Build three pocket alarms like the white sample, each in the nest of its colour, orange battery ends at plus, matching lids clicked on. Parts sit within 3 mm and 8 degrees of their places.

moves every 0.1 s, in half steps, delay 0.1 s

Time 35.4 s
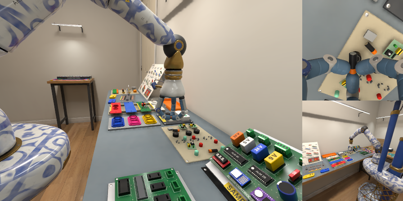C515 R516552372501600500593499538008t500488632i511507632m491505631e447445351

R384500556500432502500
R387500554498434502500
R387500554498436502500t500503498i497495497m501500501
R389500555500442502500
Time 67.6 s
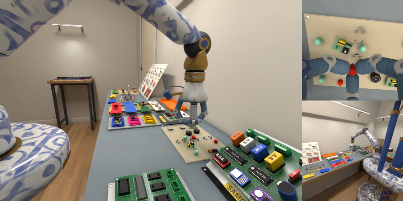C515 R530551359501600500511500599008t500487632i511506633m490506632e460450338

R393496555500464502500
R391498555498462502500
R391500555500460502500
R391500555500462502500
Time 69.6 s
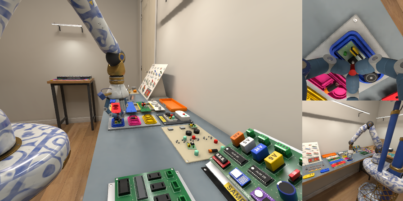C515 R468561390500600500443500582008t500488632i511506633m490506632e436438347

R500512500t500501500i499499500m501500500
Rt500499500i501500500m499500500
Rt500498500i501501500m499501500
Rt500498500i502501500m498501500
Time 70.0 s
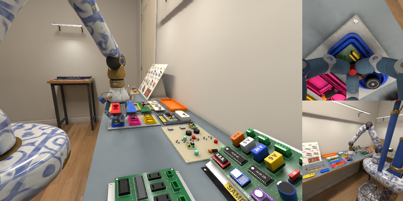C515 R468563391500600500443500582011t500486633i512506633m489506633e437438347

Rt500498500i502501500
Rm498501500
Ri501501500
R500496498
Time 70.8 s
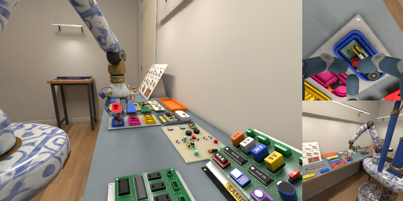C515 R472556388501600500446500584017t500484633i514508633m486508633e435436343

R596484430500526502500t500499500
R601494425500530500500
R604500423500532500500e537514487
R604500421500534500500
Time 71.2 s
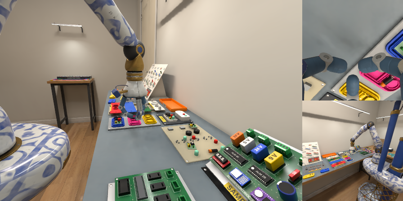C515 R493554372500600500465500594018t500483633i515508633m486509633e442438338

R604500421500536500500
R604500421498536498500
R604500423498534498500
R603500425500532498500
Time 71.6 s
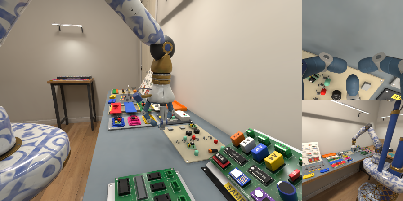C515 R516554355499600500491500600018t500483633i515508633m486509633e453443335

R601502425500530498500
R594508430498526498500
R565520452498518498500
R536530475500510498500
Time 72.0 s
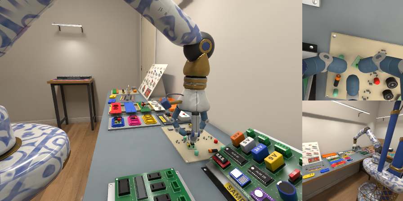C515 R535556341499600500510500600018t500483633i515508633m486509633e465453331

R514522491500504498500
hold
R500500500
hold
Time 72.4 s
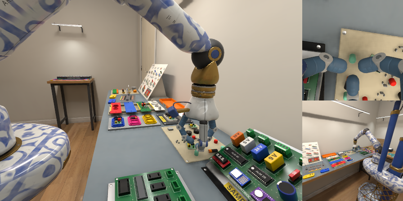C515 R537559340500600500512500599018t500483633i515508633m486509633e467455330

R500502500
R500516502
R500532502
R500534502
R498528500t500503500i497498500m503498500
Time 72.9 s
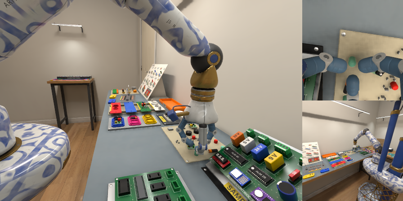C515 R537564340500600500512500599018t500483633i515508633m486509633e469457331

R498516500t500505500i495497500m505497500
Rt500505500
Rt500505500i495497499m505497499
Rt500500499i498499499m502499499
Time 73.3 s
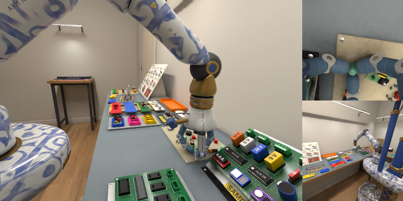C515 R537567340500600500512500599010t500487633i511506633m489506633e470458331

Rt500502498i496498497m504497497
R500496500i496498496
R500482500m504498497
R498462502
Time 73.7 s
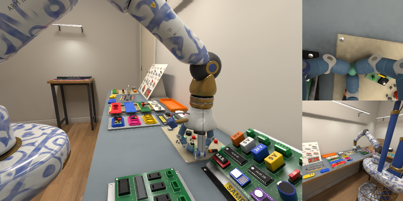C515 R537566340500600500512500599008t500487632i510506632m490506633e469457331

R481438510500496500500i497498498
R462426525500494500500
R436442544500490500500
R417468556500488502500
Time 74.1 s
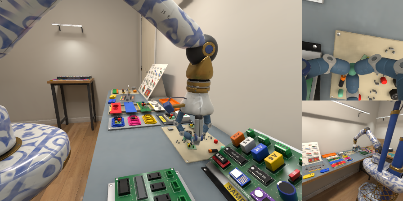C515 R531553344501600500508500600008t500487632i510505632m490506633e460447331

R407486564500486502500e438460522
R405496566500484502500e442466523
R403500566500484502500
R403500564500484502500
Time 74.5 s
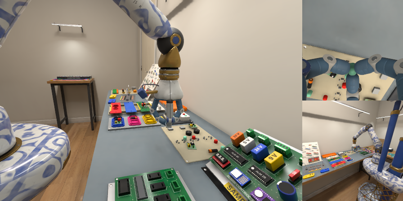C515 R511550358501600500497500600008t500487632i510505632m490506633e447439336

R403500566500484502500
R405500566500484502500
R405500566502484502500
R405500566502484502500i497499499
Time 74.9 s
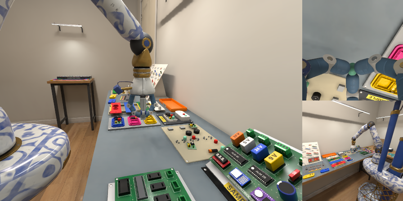C515 R490550372501600500485501599008t500487632i510505632m490506633e436435338

R407504563500486502500
R417510556500490500500
R443520539502492500500
R471526521
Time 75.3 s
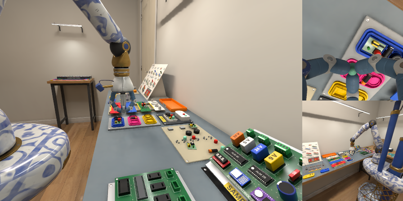C515 R471552385501600500476501597008t500487632i511506633m490506633e430434341

R491520506500498502500
R498508502
hold
hold
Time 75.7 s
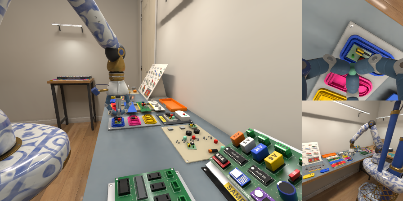C515 R469555386500600500474500597008t500487632i511506633m490506633e431435343

hold
hold
R500518500
R502536500
R502534500
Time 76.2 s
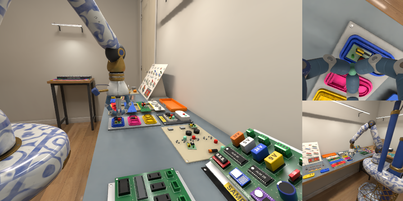C515 R469558386500600500475500597008t500487632i511506633m490506633e434436345

R500522500t500502499i498499499m502498498
R498512500t500501500i499500500m501499500
R500504500t500499500i501500500m499500500
Rt500498500i501501500m499501500
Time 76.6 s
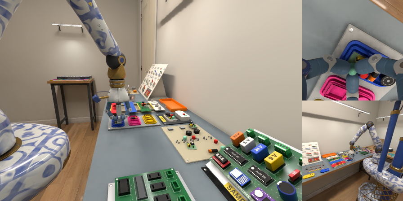C515 R469562386500600500475500597009t500487633i511506633m489506633e435437346

Rt500498500i502501500m498501500
Rt500498500i502501500m498501500
Ri502501500
hold
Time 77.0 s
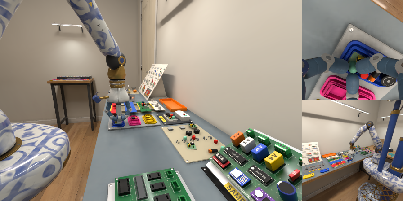C515 R469562386500600500475500597013t500485633i513507633m487507633e435437346

R500496500
R500480498
R507462495t500498500i502501500m498502500
R539460479500504500500t500493500i507504500m493504500
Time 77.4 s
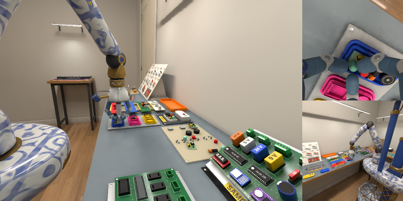C515 R469560386500600500475500597015t500484633i514507633m487507633e433436344

R573470462500510500500t500488501i510506500m489506500
R594484448500512500500t500490500m491505499
R602496443500514500500
R606500442500516500500
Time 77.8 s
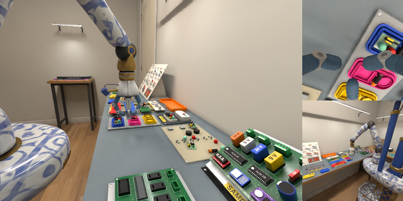C515 R485554377500600500481500598037t500473633i523513633m477513633e440437340

R606500442500516500500m499501500
R604500442500516498500e550526496
R604500442498518498500
R605500444498518498500
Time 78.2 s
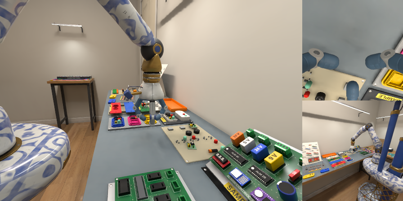C515 R508554365499600500494500600040t500472633i524513633m476514632e451443338

R606500442500516498500
R602506443500514498500
R590514449500512498500
R560526467500508498500
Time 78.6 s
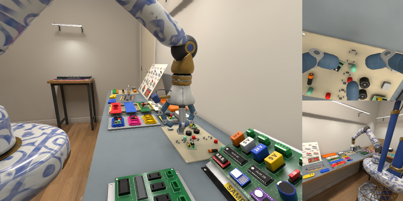C515 R531555353499600500505500600040t500472633i524513633m476514632e464453335

R530534486
R509524496
hold
hold
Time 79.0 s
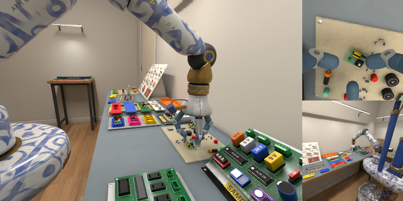C515 R537561349500600500508500600040t500472633i524513633m476514632e468456334

R500498502500502500500
hold
hold
R500518500
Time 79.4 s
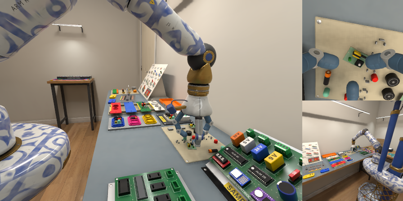C515 R537560350500600500509500600040t500472633i524513633m476514632e468456334

R500534500
R500536500
R500528500
R500516500
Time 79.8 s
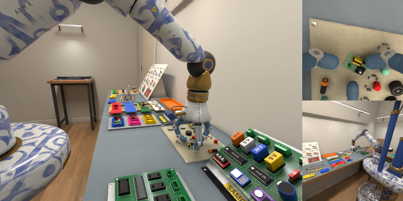C515 R537567350500600500509500600040t500472633i524513633m476514632e470460335

hold
Ri501501500
Rt500504500i498499500m502499500
Rt500506500i496498500m504498500
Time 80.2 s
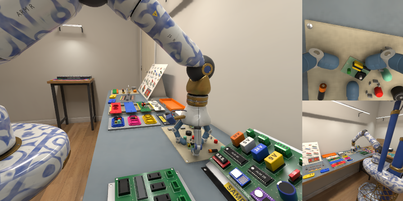C515 R537568350500600500509500600039t500473633i524513632m476514632e471460335

hold
Rt500503500i496498500m504498500
Rt500503500i496498500m504497500
Ri500501500m499500500
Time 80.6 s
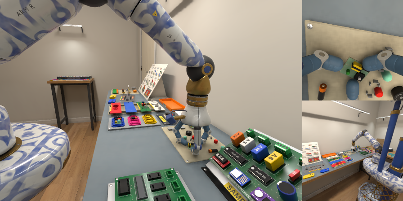C515 R537568350500600500509500600030t500478633i520511633m479512633e471460335

Rt500503500i500501500m500501500
Rt500499499i497499498m503499498
Rt500500499i495498498m505498498
hold
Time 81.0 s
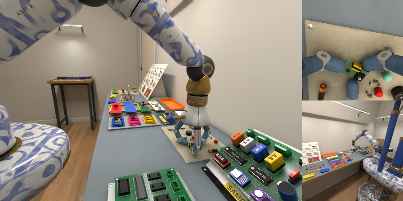C515 R537568350500600500509500600028t500480632i520510632m479511633e471460335

Ri495498498m505498498
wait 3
R500496500
R500480500
R496458501
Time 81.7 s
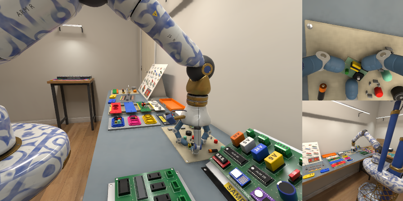C515 R537567350500600500509500600028t500480632i520510632m479510633e470459335

R481438514500496500500
R461430531500490500500
R441448549500488500500
R426472560500486500500
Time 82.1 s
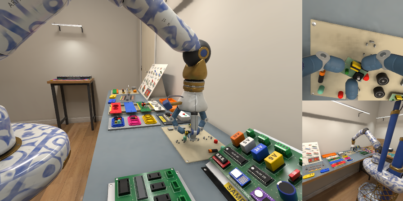C515 R531554354501600500504499600028t500480632i520510632m479510633e461450336

R419490567500484502500
R417498567500484502500
R417500567500484502500
R416500568500482502500e456480526
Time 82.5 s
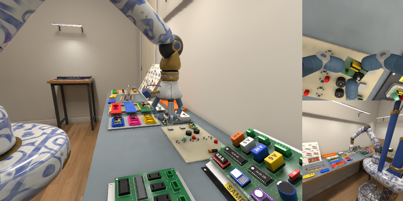C515 R513553368500600500493500600028t500480632i520510632m479510633e451443340

R416500568500484500500
R417500567500484500500
R419502565500486502500
R424504562500488502500
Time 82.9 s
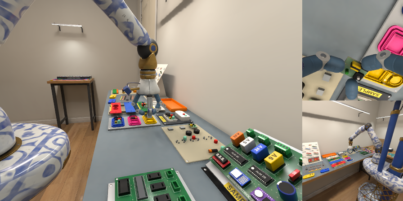C515 R495553383501600500480500598028t500480632i520510632m479510633e442440345

R444516546500490502500
R468524526
R487518512502498500500
hold
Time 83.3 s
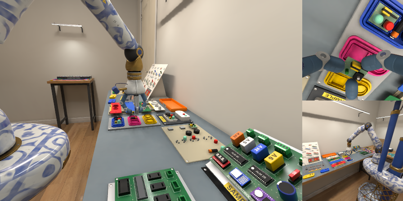C515 R485556391500600499474501597028t500480632i520510632m479510633e441440348

hold
R500500498
R500504500
R500520502500498500500
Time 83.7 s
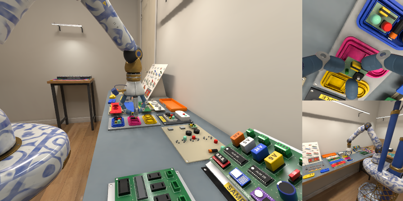C515 R485557392500600500474500597028t500480632i520510632m479510633e441441348

R500536502
R500536502500498500500
R500524500i496499499m504499499
R500512500i499500500m501500500
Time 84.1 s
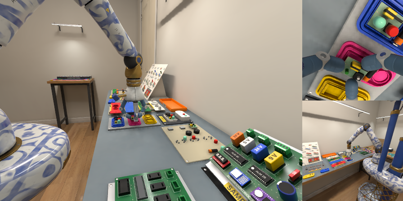C515 R485563392500600500473500596028t500480632i520510632m479510633e444443351

Rt500499500i501500500m499500500
R500500498t500498500i501501500m499501500
Rt500497500i502501500m498501500
R501498496t500497500i503502500m498501500
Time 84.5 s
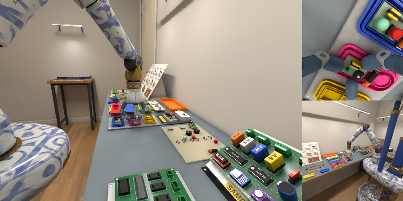C515 R485564392500600500473500596030t500478632i521510633m479511633e444444351

R501496496
R501478496t500498501i501501500m499501500
R505462495500504500500t500503501i496500500m504500500
R526458481500512500500t500505501i495499500m505499500
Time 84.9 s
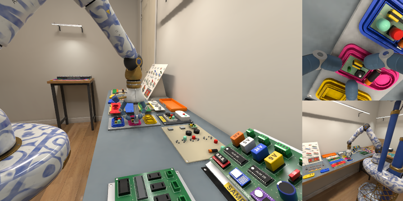C515 R485561391500600500473500596035t500476632i523512633m477512633e442442349

R548466467500518500500t500505500i495498500m505498500
R560480457500524502500t500504500i496497500m505497500
R565494454500528500500t500503500i496497500m505497500
R567500453500530500500t500503500i496497500m505497500
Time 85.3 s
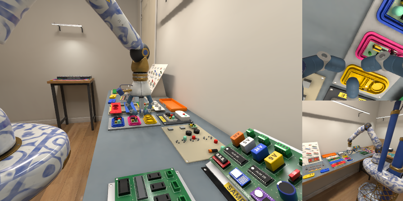C515 R495555384500600500488500599023t500481633i517510633m483510633e445442345

R567500451500532500500t500503500i495498500m505497500
R567500453500532500500t500504500i495498500m505497500
R567500453500534500500t500504500i495498500m505497500
R567500453500536498500t500505500i496498500
